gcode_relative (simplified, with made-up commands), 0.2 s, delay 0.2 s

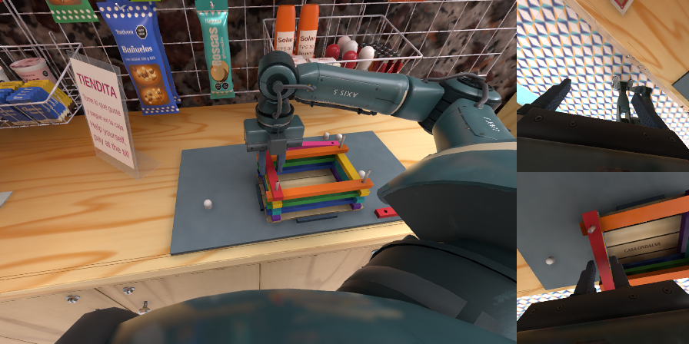R 382 -270 119, 1 0 -100, -41 -91 -1, 28. L 420 419 337, 0 0 -100, 0 -100 0, 110. Base. Head -34 46. Camera 97 -45 475, 58 -39 -71, -56 -83 0

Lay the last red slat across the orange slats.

T1 G91 G1 X-9.8 Y-11.7 Z24.4 A0.0 B0.0 C-4.5 S33.8
